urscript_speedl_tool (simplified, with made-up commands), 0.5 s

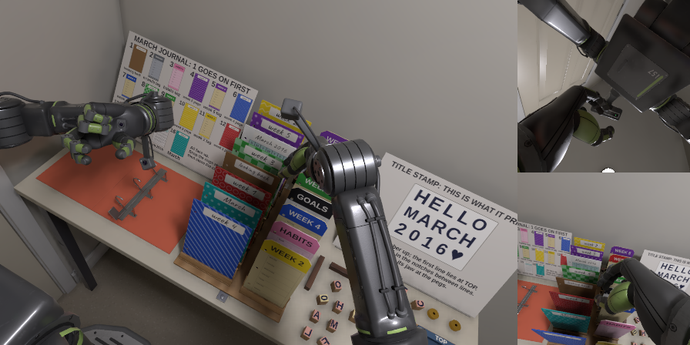R 150 481 405, -37 90 21, 59 5 81, 15, tips 15 32 124, 24 62 126, 6 62 125, -10 40 66, -21 39 60. L -156 413 335, 31 -47 -82, 95 14 28, 31, tips 15 -24 124, 24 -70 125, 6 -70 125, -10 -40 67, -22 -39 60. Base. Camera 824, 15 77 62, 98 -19 0

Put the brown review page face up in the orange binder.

right: speedl(in_tool([0.098, 0.072, 0.174, 0.00, -0.32, -0.27]), a=5)
right: rq_move(214)
right: set_thumb([0.000, 0.000, 0.000])
right: set_index([0.000, 0.000, 0.000])
right: set_middle([0.000, 0.000, 0.000])
right: set_ring([0.000, 0.000, 0.000])
right: set_little([0.000, 0.000, 0.000])
left: speedl(in_tool([-0.046, -0.025, -0.064, 0.38, -0.45, -1.20]), a=5)
left: rq_move(171)
left: set_thumb([0.000, 0.000, 0.000])
left: set_index([0.000, 0.000, 0.000])
left: set_middle([0.000, 0.000, 0.000])
left: set_ring([0.000, 0.000, 0.000])
left: set_little([0.000, 0.000, 0.000])
set_base([0.000, 0.000, 0.000])
